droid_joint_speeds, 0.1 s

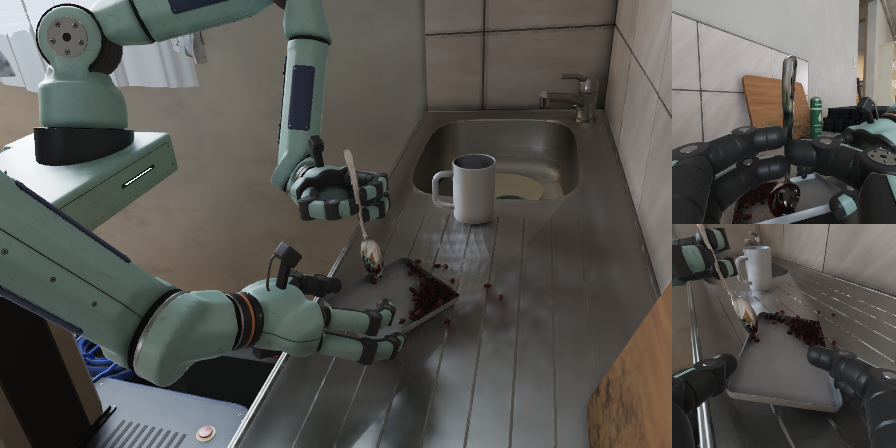R joints 25 58 14 110 86 39 -95, 668 -60 38, 44 79 -43, 85 -51 -7, 86, tips 0 -60 176, 15 32 177, -15 65 178. L joints 23 66 7 118 83 97 -137, 647 50 126, 67 -73 15, -74 -67 5, 0, tips 0 12 159, 15 -6 160, -15 -7 161. Torso joints 542. Camera 865 -605 469, -32 82 -47, 94 31 -11

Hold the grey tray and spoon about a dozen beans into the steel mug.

[0.00, 0.00, 0.00, 0.00, 0.00, 0.00, 0.00, 0.53, 0.000, 0.000, 0.000, 0.000, 0.000, 0.000, 0.000, 0.000, 0.000, -0.01, 0.01, 0.02, 0.03, 0.02, 0.00, -0.05, 1.00, 0.000, 0.000, 0.000, 0.000, 0.000, 0.000, 0.000, 0.000, 0.000, 0.000]
